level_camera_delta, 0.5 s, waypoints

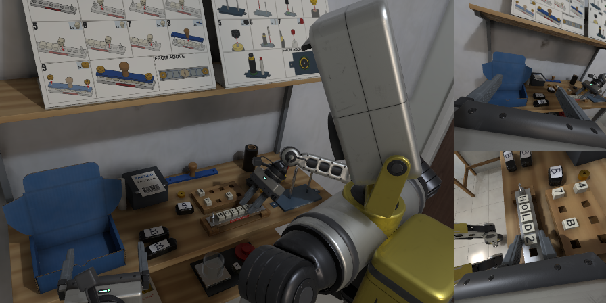R 132 729 864, -57 76 -32, -49 0 87, 34. L -173 512 447, -26 7 96, 97 4 26, 110. Base. Camera 774, 5 52 85, 100 -9 0

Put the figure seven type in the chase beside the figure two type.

R483475503501500498503 B500500500
